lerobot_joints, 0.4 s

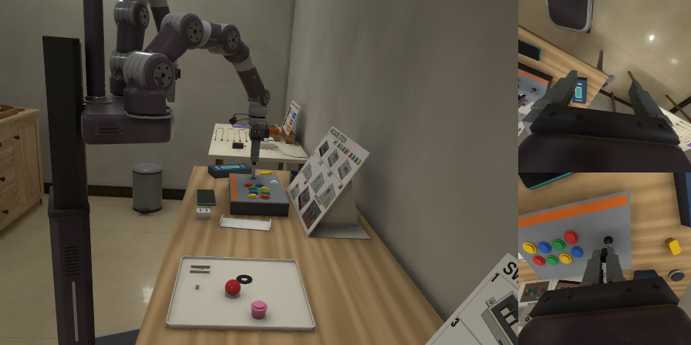R joints -28 44 37 58 0 41 47, 482 33 996, 0 -1 -100, 33 94 -1, 13. L joints 46 6 5 138 0 31 -46, 235 373 1169, 0 0 -100, 0 100 0, 94. Torso joints 877. Base. Camera -138 -1321 1380, 41 87 -28, 91 -41 7
{"right_j1.pos": -27.8, "right_j2.pos": 44.4, "right_j3.pos": 37.2, "right_j4.pos": 57.7, "right_j5.pos": -0.4, "right_j6.pos": 41.1, "right_j7.pos": 47.4, "right_grip.pos": 14, "left_j1.pos": 46.5, "left_j2.pos": 6.3, "left_j3.pos": 4.8, "left_j4.pos": 137.9, "left_j5.pos": -0.2, "left_j6.pos": 30.9, "left_j7.pos": -46.3, "left_grip.pos": 100, "t1.pos": 876.9, "forward.pos": 0.0, "left.pos": 0.0, "turn_left.pos": 0.0}

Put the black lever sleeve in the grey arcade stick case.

{"right_j1.pos": -28.3, "right_j2.pos": 47.9, "right_j3.pos": 35.9, "right_j4.pos": 54.9, "right_j5.pos": -0.2, "right_j6.pos": 41.2, "right_j7.pos": 47.7, "right_grip.pos": 0, "left_j1.pos": 46.5, "left_j2.pos": 6.4, "left_j3.pos": 4.8, "left_j4.pos": 137.8, "left_j5.pos": -0.1, "left_j6.pos": 31.0, "left_j7.pos": -46.4, "left_grip.pos": 100, "t1.pos": 877.0, "forward.pos": -0.1, "left.pos": 0.1, "turn_left.pos": 0.0}
